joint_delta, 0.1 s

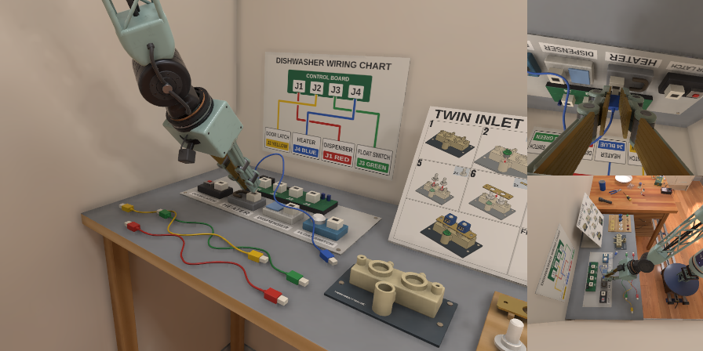R joints -17 49 101 50 -16 -35, 1016 224 78, 67 -1 -74, 2 100 0, 15. Torso joints 151. Base. Camera 379 -294 379, 76 56 -33, 60 -80 3

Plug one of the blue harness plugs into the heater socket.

R500505500483495517485 B500500500
